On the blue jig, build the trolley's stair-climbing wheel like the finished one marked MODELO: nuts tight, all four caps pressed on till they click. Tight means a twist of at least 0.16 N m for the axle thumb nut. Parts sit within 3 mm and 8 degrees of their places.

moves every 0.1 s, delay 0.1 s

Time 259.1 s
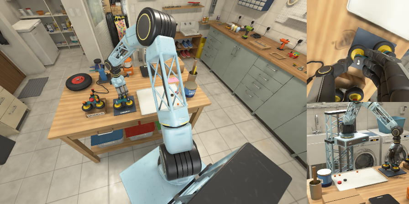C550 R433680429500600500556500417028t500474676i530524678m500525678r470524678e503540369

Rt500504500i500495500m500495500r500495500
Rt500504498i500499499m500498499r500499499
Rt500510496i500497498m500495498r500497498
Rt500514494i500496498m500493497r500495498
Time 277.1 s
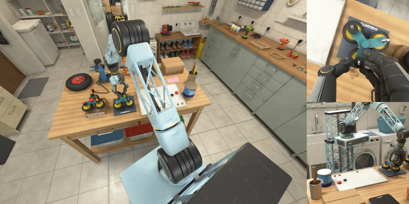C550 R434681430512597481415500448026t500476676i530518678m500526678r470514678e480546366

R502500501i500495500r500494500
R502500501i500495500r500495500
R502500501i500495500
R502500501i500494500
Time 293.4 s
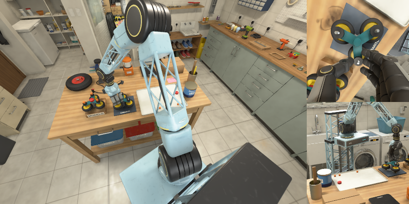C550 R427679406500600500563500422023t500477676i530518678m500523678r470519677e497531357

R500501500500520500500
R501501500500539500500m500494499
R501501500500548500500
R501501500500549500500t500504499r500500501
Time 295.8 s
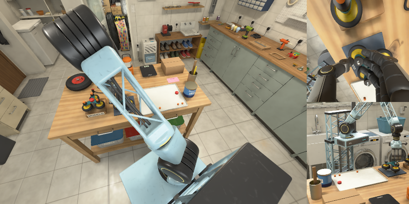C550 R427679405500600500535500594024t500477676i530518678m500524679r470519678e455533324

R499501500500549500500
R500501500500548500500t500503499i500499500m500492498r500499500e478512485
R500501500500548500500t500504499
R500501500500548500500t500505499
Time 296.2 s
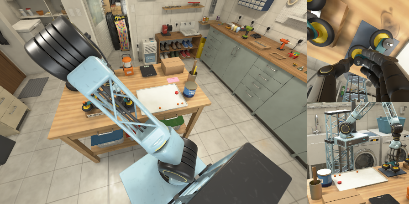C550 R427679405500600500589500546024t500477676i530518678m500524678r470519678e447537317

R500500500500548500500m500493498r500499499
R500501500499547500500t500504499
R500501500499546500500t500503499
R501501500500546499500r500501500e479517486
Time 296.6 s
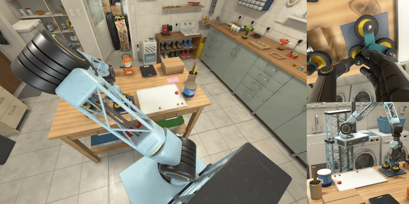C550 R427679406499600500597501477024t500477676i530518678m500524678r470518677e439542312

R501501499500547499500t500502499i500501500m500494499
R500501499500547500500m500493499
R501501500500541500500t500504499i500500499
R501500500500523500500t500505499i500499500m500493498
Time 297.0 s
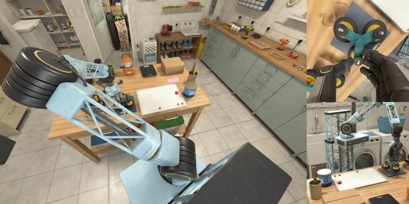C550 R427679406500600500561500421024t500476676i530518677m500523679r470519677e431549307

Ri500499500
R500501500
Rm500494498e497503500
hold
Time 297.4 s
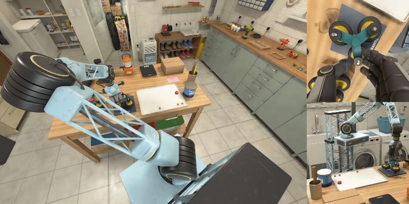C550 R427679406500600500556500417024t500476676i530518677m500523679r470519677e430550306

Rt500504498i500501500m500494498
R500500500499501500500t500502499m500496499
R500500499500502500500t500501500i500501500m500499500
R500500500500502500500t500500501m500501500
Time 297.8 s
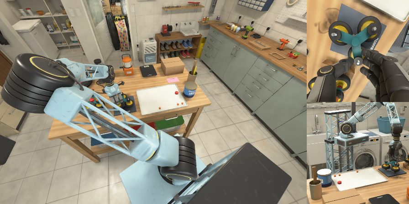C550 R427680405500600500555500416024t500476676i530518677m500524679r470519677e430551306

R500499500500500500500t500499500r500501500
R500499500500494500500i500501500m500501500r500502500
R500495499500484500500t500499500i500502500m500501500r500502500
R500491499500474500500t500496500i500504500m500504500r500504500
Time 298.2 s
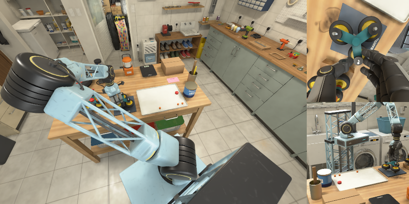C550 R427679405500600500564500423027t500475676i530519677m500525679r470520677e432549307

R499492500500463500500t500494499i500508500m500505499r500507500
R499496500500456500500t500495500i500508501m500503500r500507501
R500498499500454500500t500497500m500501500e518485510
R500499499500454500500
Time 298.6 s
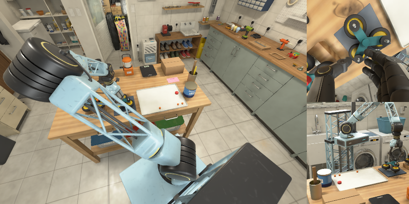C550 R426676405500600500597500474036t500470676i530527678m500529679r470527678e439542310

R500499499500453500500
R500499500500452501500r500501500
R501499500500452501500m500499499
R501499499500452500500
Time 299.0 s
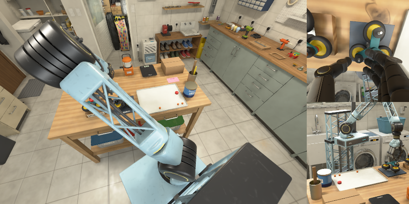C550 R426676405500600500590500544036t500470676i530528678m500529678r470528678e448535316

R500500499500451500500e517491512
R501500499500451500500
R501500500500452500500
R502499500500452500500
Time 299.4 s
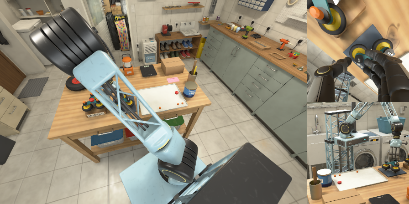C550 R427676405500600500536500593035t500470676i530528678m500528678r470528678e456531322

R501499500500451500500
R501500500500451500500
R501500500499452500500
R501500500499452500500e516496513
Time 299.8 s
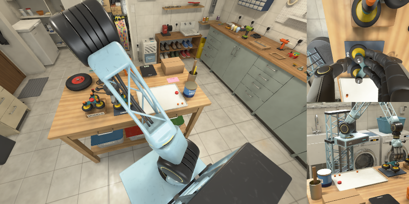C550 R427676405500600500464500593035t500470676i530528678m500528678r470528678e464528328

R501500501500451501500
R501500501500451501500
R501499501500452500500
R501499500500452500500
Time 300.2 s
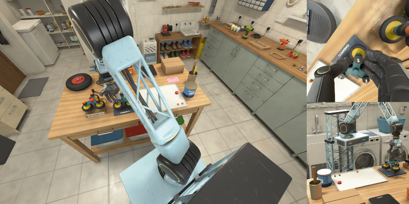C550 R427676405500600500410500544035t500470676i530528678m500528678r470528678e472527333

R500500500500452500500
R501500501500452500500e513500512
R500500502500451500500
R499500501500451500500
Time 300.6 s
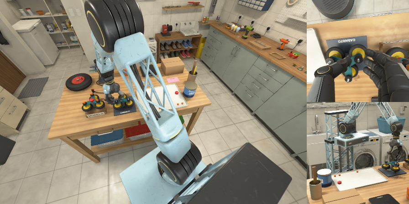C550 R427676405500600500404500472035t500470676i530528678m500528678r470528678e478526339

R500500501500452500500
R500500500500452500500
R499500500500451500500
R499500501500451500500
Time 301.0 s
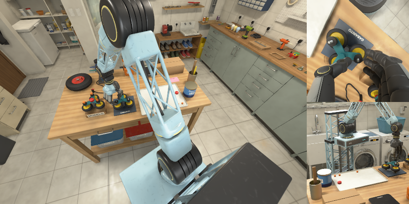C550 R427676405500600500448500415035t500470676i530528678m500528678r470528678e485527345

R500500501499452500500e513503513
R500500500500452500500
R499501500500451500500
R499503500500452500500
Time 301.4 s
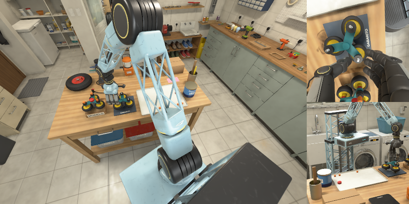C550 R427676406500600500519500402035t500470676i530528678m500528678r470528678e491528351

R499506500500459500500
R500508499500468500500
R500506500500481501500
hold
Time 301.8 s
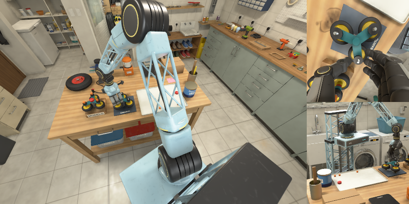C550 R427679406500600500563500422035t500470676i530528678m500528678r470528678e496531356

R500500500500499500500
hold
hold
R500500500
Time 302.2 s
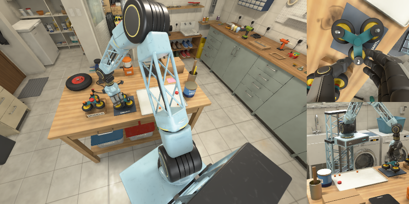C550 R427679406500600500563500423035t500470676i530528678m500528678r470528678e496531356

hold
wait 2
Rt500502500i500498500r500499500
Rt500505500i500495500m500496500r500496500
Rt500506500i500495500r500495500
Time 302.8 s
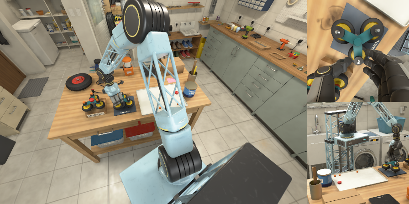C550 R427679405500600500563500423034t500470676i530527678m500528678r470528678e496531356

Rt500506500i500494500m500496500r500495500
Rt500505500i500495500m500496500r500495500
Rt500501500i500499500m500500501r500501500
Rt500505498i500498499m500498499r500499499
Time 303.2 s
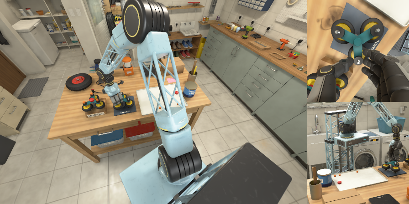C550 R427679405500600500563500423026t500476676i530521678m500525678r470523678e495531356

Rt500510496i500496498m500495498r500496499
R500500500500502500500t500512495i500495498m500493498r500495498
R500500500500517500500t500512496i500495499m500492498r500495499
R501500499500536500500
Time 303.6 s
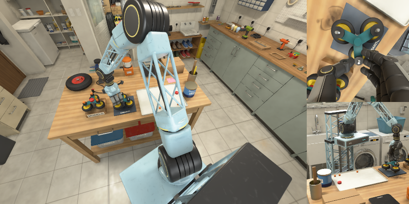C550 R426679406500600500555500416022t500479675i530516676m500525678r470518676e494531355

R501500499500546500500t500509497m500491498r500498500
R501500499500549500500e482495484
R501500499500549500500t500507498i500501500m500492498
R501500498500549500500r500501500
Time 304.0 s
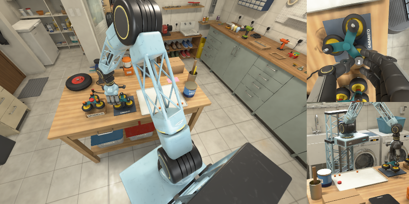C550 R427679406500600500487500401022t500479675i530515676m500525678r470517676e488529350

R501500498500550500500t500506498m500493498
R501500498500550500500i500501500
R500500498500549500500t500506498
R500500498499549500500m500494498
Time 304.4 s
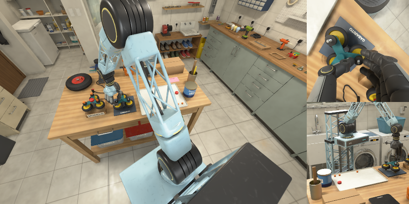C550 R427679406500600500424500436023t500478676i530516676m500524678r470518676e481528344

R500500498499549500500r500501501e481500485
R500500498500549500500t500507498
R499500497500549500500
R499500498500549500500r500499500
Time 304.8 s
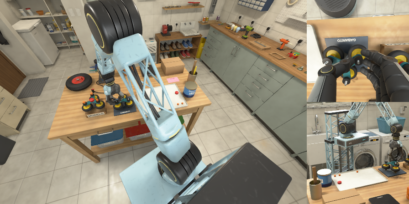C550 R428679405500600500400500504023t500478676i530516676m500524678r470519677e474528338

R499500498500549500500
R499500498500549500500
R499501498500550500500m500494499
R498501498499550500500t500506498r500501500
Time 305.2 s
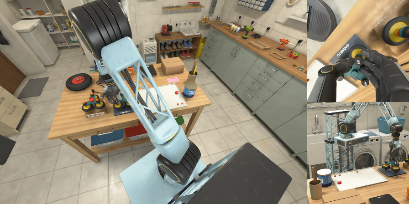C550 R427679405500600500429500570023t500478676i530516676m500525678r470518677e467529332

R498500499499549500500e479506484
R498501499500549500500t500505498
R498501499500549499500i500501500
R498501499500549499500t500504499i500501501
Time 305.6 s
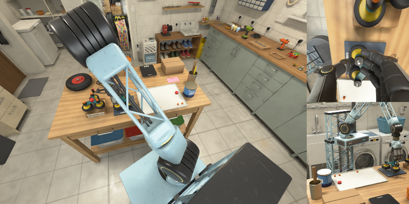C550 R427679405500600500495500600023t500479675i530516676m500525678r470519677e458531326

R498501500500549500500m500493498
R499500500500549500500
R499501500500549500500
R499501500500549500500
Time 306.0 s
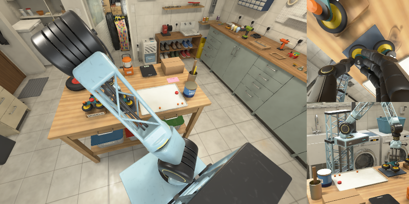C550 R427679405500600500563500578023t500479676i530517677m500525678r470519677e451535320

R499501500500549500500t500503499m500495498e477513484
R499501500500549500500r500501500
R500501500500548499500i500501500m500494498
R500501500500547499500m500492498
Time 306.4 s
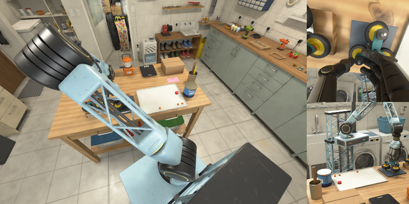C550 R426679405500600500599500515024t500479676i530517677m500526678r470519677e442540314

R500501500500547500500i500500499
R500501500500547500500t500504499r500499500
R501501500500546500500t500505499i500499500e480518487
R501501500500546500500t500506498i500499500
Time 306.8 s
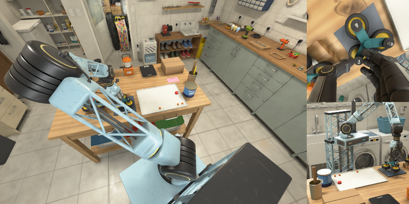C550 R426679405500600500585500447023t500478676i530517677m500525678r470519677e434547308

R501501500500544500500m500493498r500499500
R501501499499527500500
R500501499499509500500t500505498
hold
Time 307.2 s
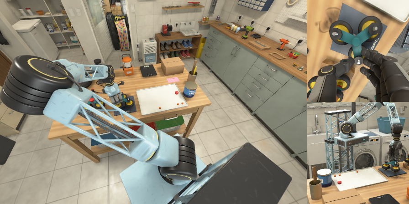C550 R427679406500600500556500417023t500478676i530517677m500525678r470518677e429551305

hold
R500500499500501500500t500504499m500495499
R500500499500502500500t500501500m500498500
R500500499500500500500t500499500m500501500
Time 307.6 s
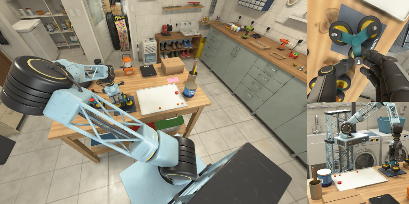C550 R427679406500600500554500416024t500478676i530517677m500525678r470518677e429552305

R500499499500496500500i500501500r500501500
R500496499500486500500t500499500i500502500m500501500r500502500
R500493499500475500500m500501500e509490503
R500494500500465500500t500497500i500504500m500503500r500504500
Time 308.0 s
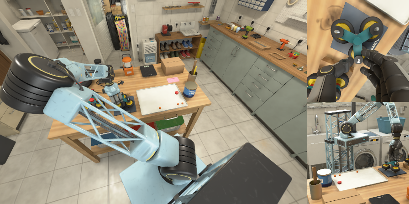C550 R426678405500600500570500428026t500476676i530518677m500526678r470520677e431549306

R500496500500457500500t500493500i500509501m500506500r500508501
R500497500500454500500i500509501m500505500
R500498499500453500500m500502500r500505501
R500499499500453500500m500499500r500503500
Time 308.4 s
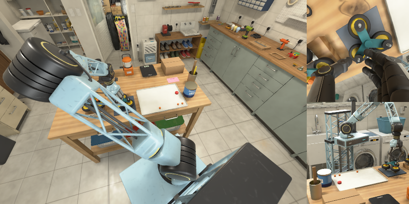C550 R426677405500600500599500488037t500470676i530527678m500531678r470527678e440541311

R501500499500454500500m500498500e517487512
R501499499500454500500i500501500m500498500
R500500499500452500500
R501500500500452500500m500499500
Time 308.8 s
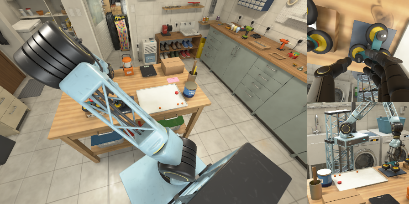C550 R427677405501600500583500556036t500470676i530528678m500529678r470528678e448536316

R501499500500452501500
R501499499500451500500e519491513
R501499500500451500500
R501500500499452500500
